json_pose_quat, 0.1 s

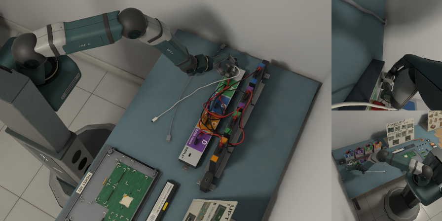R 514 -565 43, 0 -82 -57, 99 -7 10, 0, tips 14 36 105, 18 57 108, 7 45 63. Base. Camera -342 -789 1431, 36 26 -89, 46 -88 -7
{"arm": {"position": [0.514, -0.565, 0.043], "rotation": [0.347, 0.663, 0.588, -0.308], "gripper": 0.000, "thumb": [0.014, 0.036, 0.105], "index": [0.018, 0.057, 0.108], "middle": [0.007, 0.045, 0.063]}, "base": [0.000, 0.000, 0.000]}

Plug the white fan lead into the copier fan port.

{"arm": {"position": [0.513, -0.565, 0.041], "rotation": [0.347, 0.662, 0.588, -0.308], "thumb": [0.018, 0.048, 0.099], "index": [0.021, 0.042, 0.098]}}
